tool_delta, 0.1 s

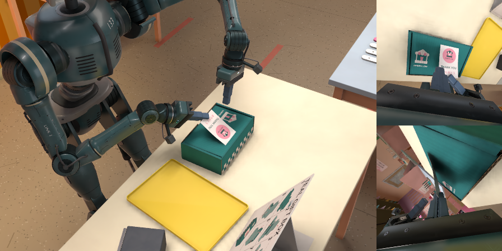R 23 1041 1177, 87 39 31, -48 82 31, 0. L 97 996 1208, -13 97 -22, -50 -26 -83, 0. Base. Camera 1179, -2 68 74, 100 3 0

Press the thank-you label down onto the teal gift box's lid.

R508518505500500500499 L518527529 B500500500
